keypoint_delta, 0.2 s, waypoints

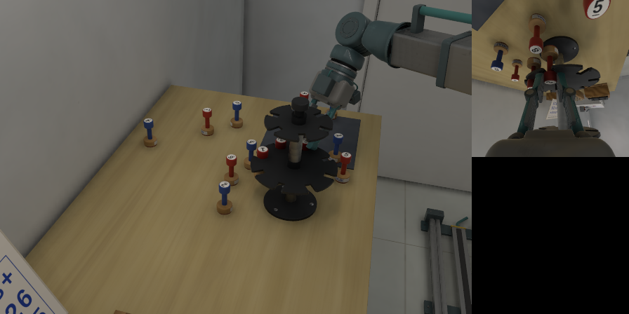R 153 550 833, -41 82 -40, 69 0 -72, 21. Base. Camera 664, 1 58 81, 100 -1 0

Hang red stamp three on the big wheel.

R497500502490500510511500489 B500500500
